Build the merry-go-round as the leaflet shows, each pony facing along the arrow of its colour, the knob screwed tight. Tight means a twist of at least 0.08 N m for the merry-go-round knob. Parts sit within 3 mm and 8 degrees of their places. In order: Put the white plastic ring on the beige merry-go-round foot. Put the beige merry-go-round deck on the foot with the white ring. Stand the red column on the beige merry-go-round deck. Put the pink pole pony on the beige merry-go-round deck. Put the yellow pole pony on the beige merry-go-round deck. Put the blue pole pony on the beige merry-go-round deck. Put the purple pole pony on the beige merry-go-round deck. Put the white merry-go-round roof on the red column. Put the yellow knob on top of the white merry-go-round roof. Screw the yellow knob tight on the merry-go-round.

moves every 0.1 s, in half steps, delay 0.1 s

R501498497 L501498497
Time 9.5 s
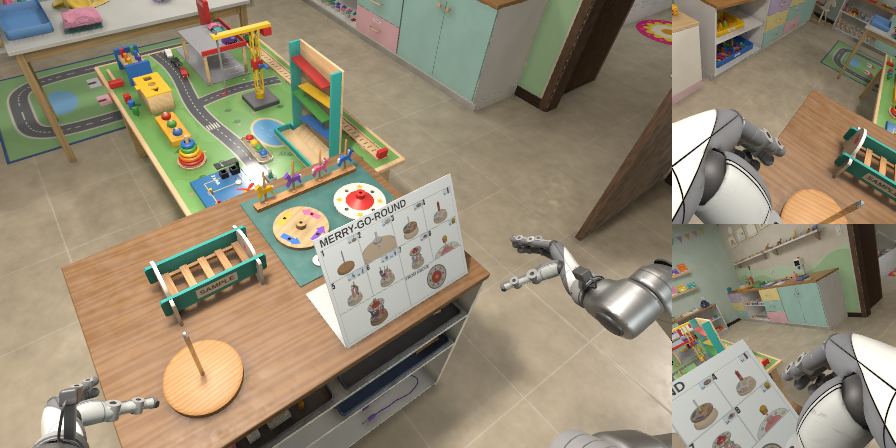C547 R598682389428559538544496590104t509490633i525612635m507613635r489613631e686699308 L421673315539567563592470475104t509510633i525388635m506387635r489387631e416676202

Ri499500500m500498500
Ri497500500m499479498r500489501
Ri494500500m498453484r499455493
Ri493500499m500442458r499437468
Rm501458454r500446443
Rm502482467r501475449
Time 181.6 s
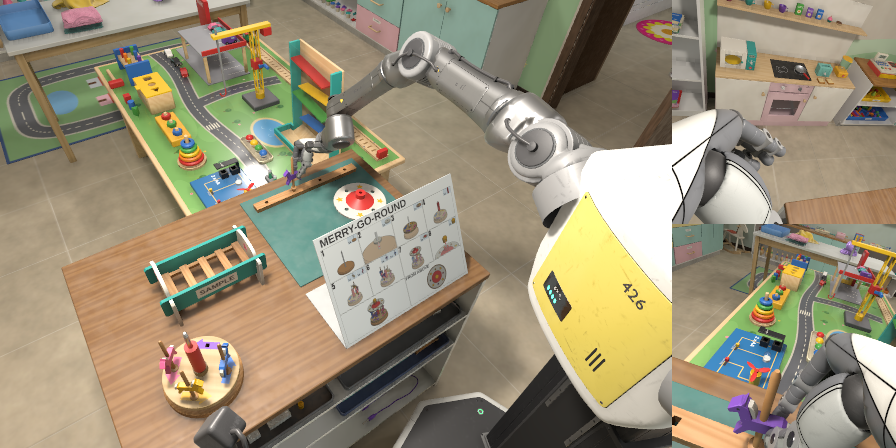C547 R477726514471594482449500586000t516538634i518560636m507547568r489545561e557614479 L466613274476567570578470555104t509510633i525388635m507387635r489387631e550616197

R506414487
R504406473500502500500
R503418445500506500500
R499444413500508500500
R494466395499510498500
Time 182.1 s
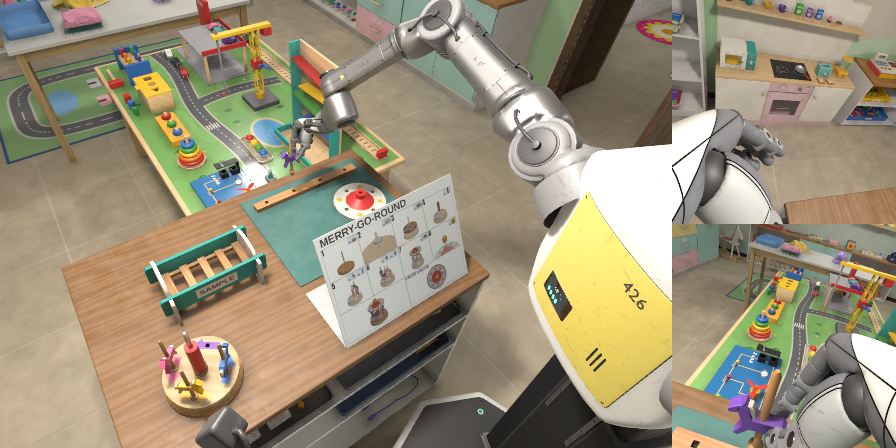C547 R477705503469594484453499588000t516538634i518560636m507548568r489546561e565597480 L466613274476567570578470555104t509510633i525388635m507387635r489387631e550616197

R490474390499512498500
R489476388500512500500
R489478388500512500500
R487480387499512498500
R485484388499512498500
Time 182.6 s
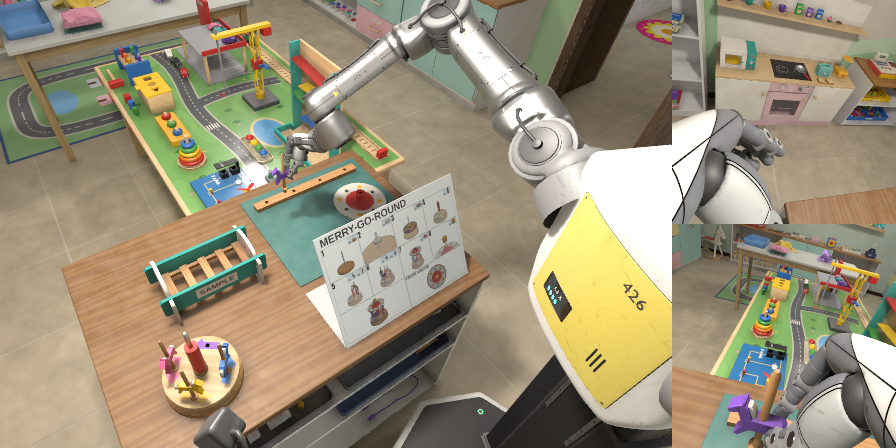C547 R474699475467594488464499593000t516538634i518560636m507548568r489546561e563596479 L466613274476567570578470555104t509510633i525388635m507387635r489387631e550616198

R483486389499512498500e444524483
R480486388499512498500e439530481
R476486387500512500500e436536478
R477490389500512500500e426542469
R473490390499512498500
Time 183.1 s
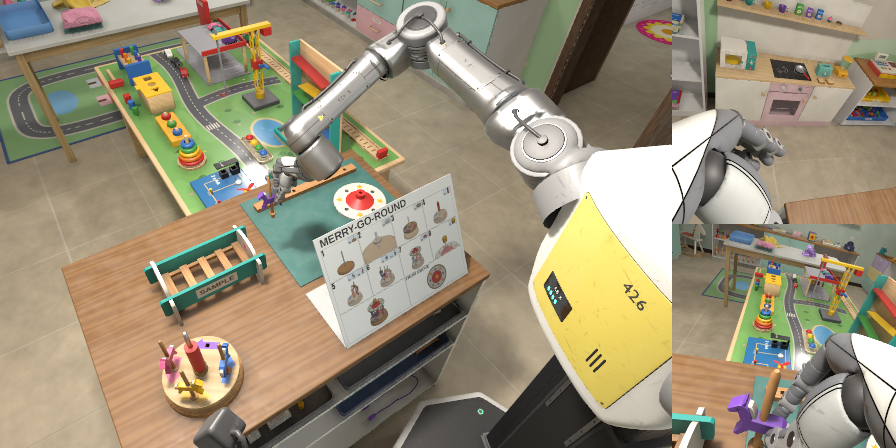C547 R467695446466594492475499597000t516538634i518560636m507548568r489546561e547604474 L466613274476567570578470555104t509510633i525388635m507387635r489387631e550616198

R471490391499512498500
R469492392500512500500
R467494393500512500500
R465494393500512500500
R462496395500512500500
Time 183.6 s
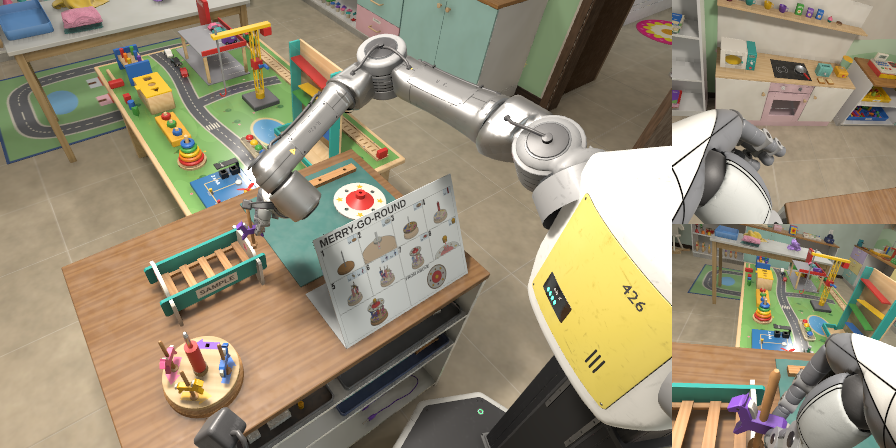C547 R457694415466594496487500599000t516538634i518560636m507548568r489546561e526615459 L466613274476567570578470555104t509510633i525388635m507387635r489387631e550616198

R460498397500512500500
R459500400500512500500
R457500401500512500500
R454502402501512502500t504515495
R452506403501512502500t504515495e442510387
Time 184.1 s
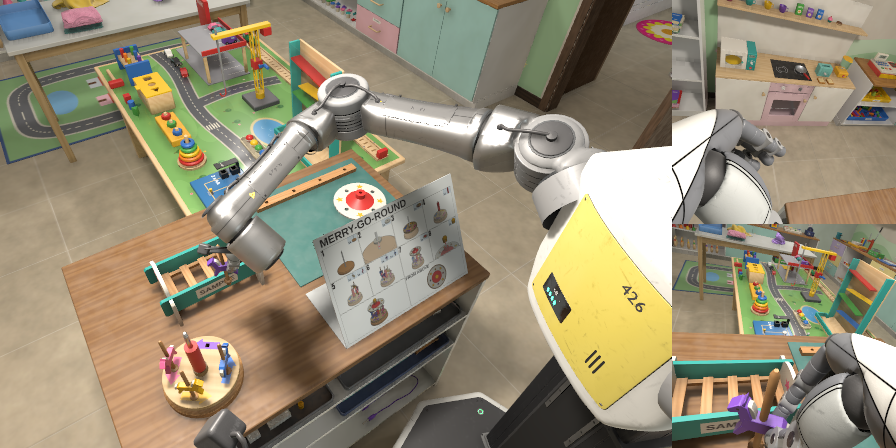C547 R446694390466594500498499600000t516538634i518560636m507548568r489546561e508624434 L466613274476567570578470555104t509510633i525388635m507387635r489387631e550616198

R451512405501512502500t504515495e448504381
R456530418499510503500t504515495
R468562439498508501500t504515495
R479584463t504515495
R492592486499502503500t505515495
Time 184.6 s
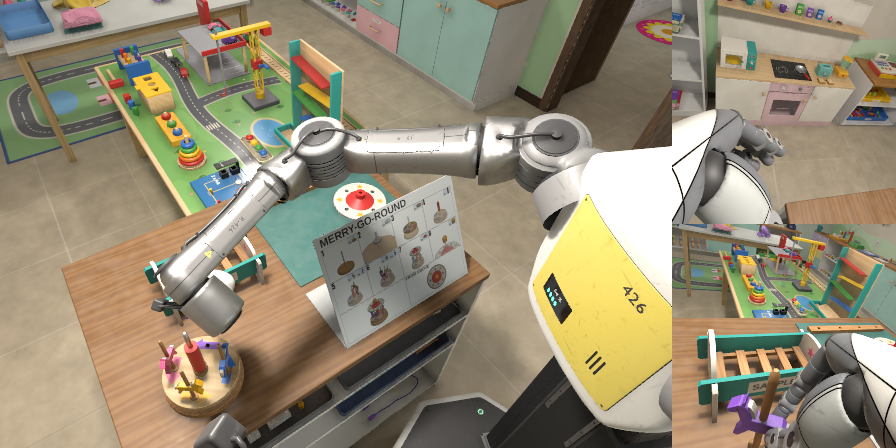C547 R436707370467594503507499600000t516538634i518560636m507548568r489546561e500631407 L466613273476567570578470555104t509510633i525388635m507387635r489387631e550615197

R500582500t505515495
R503562503t505515495
R504536505t505515495
R503514503t505515495
R503502503t505515495
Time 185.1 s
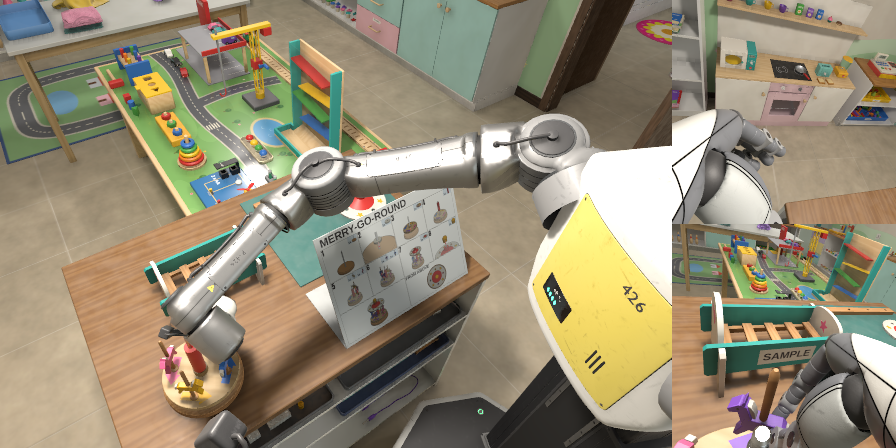C547 R435721370465594503507500600000t516538634i518560636m507548568r489546561e501639403 L466613274476567570578470555104t509510633i525388635m507387635r489387631e550615197

Rt505515495
Rt505515495
Rt505515495
Rt505515495
R503498503t505515495
Rt505515495
Rt506515495
Rt506515495
Rt506515495
Rt506515495
R503498501502504499500t506515495
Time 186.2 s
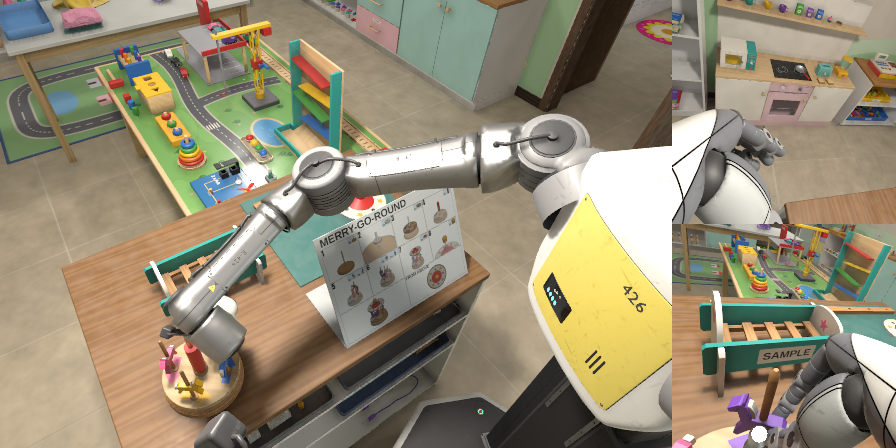C547 R435721370465594503507500600000t516538634i518560636m507548568r489546561e501639403 L466613274476567570578470555104t509510633i525388635m507387635r489387631e550615197

R505498502503510501500t506515495
R507498502501512502500t506515495
R506500500501510502500t506515495
R504500500503508501500t506515495
R504502500t506515495i501486495
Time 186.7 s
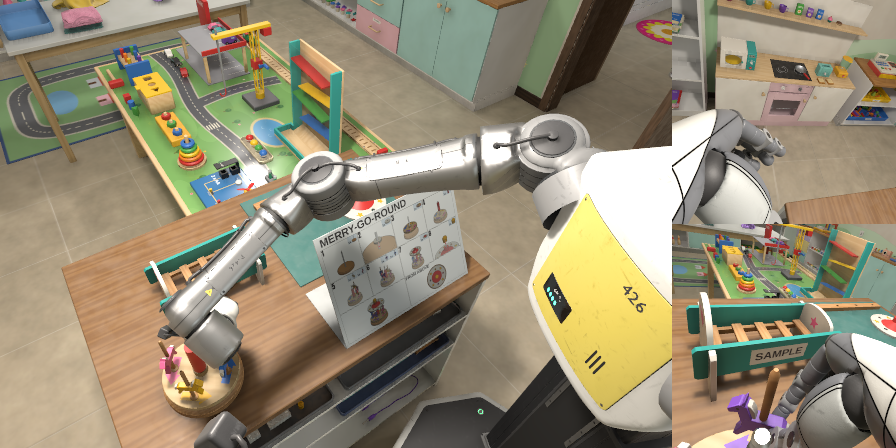C547 R436722370465593507516498599000t516538634i518560636m507548568r489546561e501640400 L466613274476567570578470555104t509510633i525388635m507387635r489387631e550615197

Rt506515495
Rt507515495
Rt507515495
Rt506515495
Rt506514495
R501496502503496501500t506514495
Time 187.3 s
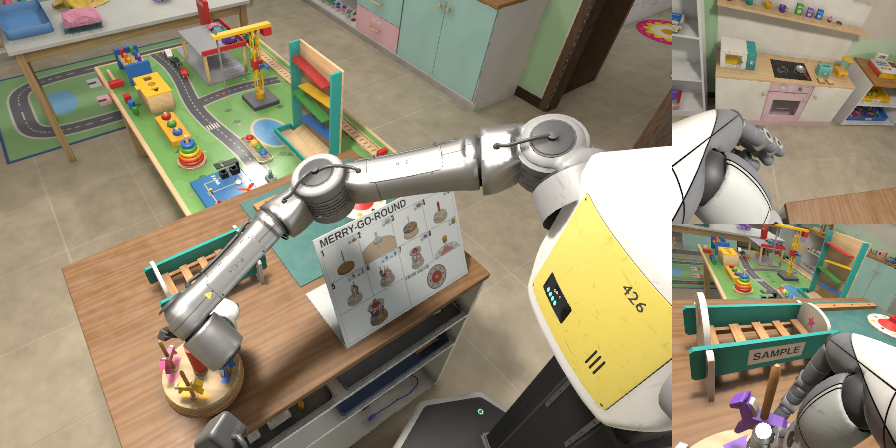C547 R436722370465593508517498599000t517538634i517561636m507548568r489546561e501640399 L466613274476567570578470555104t509510633i525388635m507387635r489387631e550615197

R501494502505492502500t506514495
R503498503505492502500t506514496
R503500503503494503500t506514496
R503500501t506514496
Rt506514495
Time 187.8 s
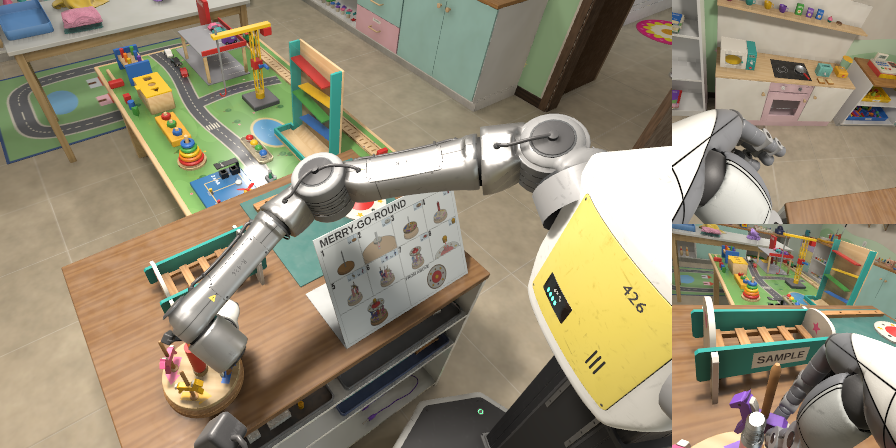C547 R436722371463592509511495599000t517538634i517561636m507548568r489546561e501640400 L466613274476567570578470555104t509510633i525388635m507387635r489387631e550615197

Rt506514495
Rt506514495
Rt506514495
R503496503502500499500t506514496
R503494503504500499500t506514496
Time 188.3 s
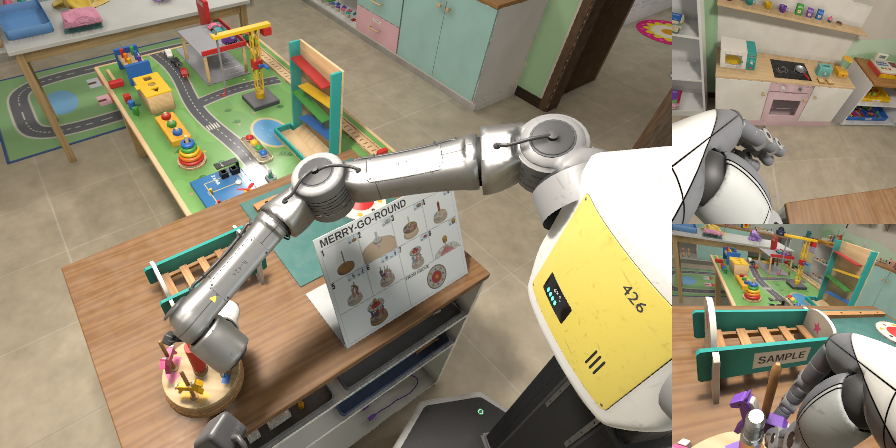C547 R436722371463592510511494599000t517538634i517561636m507548568r489546561e501640400 L466613274476567570578470555104t509510633i525388635m507387635r489387631e550615197

R503498501t506514496
Rt506514495
Rt506514495
R503500501t506514495
Rt506514495
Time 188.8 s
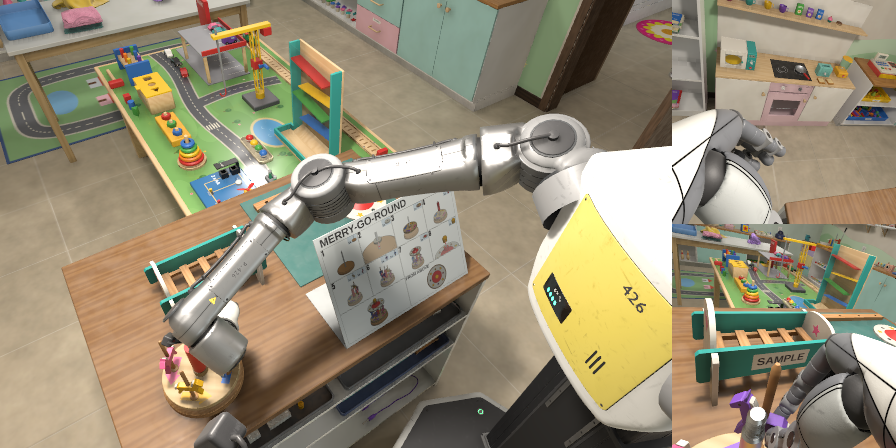C547 R436722371464592511511493599000t517539634i517561636m507548568r489546561e501640399 L466613274476567570578470555104t509510633i525388635m507387635r489387631e550615197

Rt506514496
Rt506514496
Rt506514496
R505500502t506514495i503484494
R505504502t506514495
